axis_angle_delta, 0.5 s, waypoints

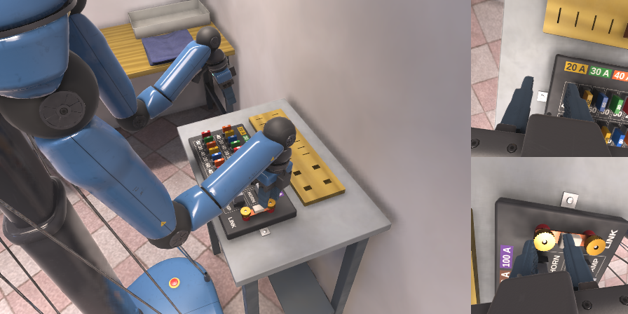R 429 -88 80, -12 0 -99, -92 -37 11, 34. L 466 330 147, 21 0 -98, 0 -100 0, 40. Base. Camera 188 -635 806, 20 70 -69, 94 -34 -7

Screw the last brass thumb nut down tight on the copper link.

right position: -3.5 0.0 0.3; rotation: 0.10 -0.08 0.99 34.5
left position: 0.0 0.0 0.0
base: 0.0 0.0 0.0
